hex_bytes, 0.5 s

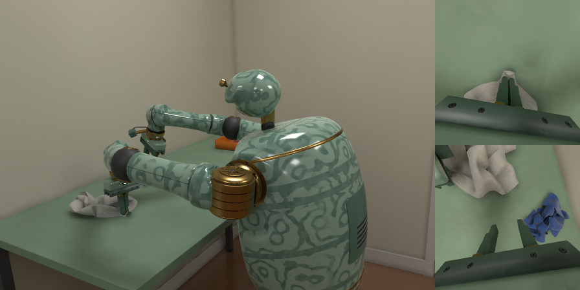R -287 419 1425, -30 93 21, -57 -35 75, 42. L -351 535 1256, 0 100 0, -73 0 -68, 2. Base. Camera 548, -1 24 97, 100 5 0

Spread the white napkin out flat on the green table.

6C171F75B8C17D67329D994085269C80B81B85AFFA800800800
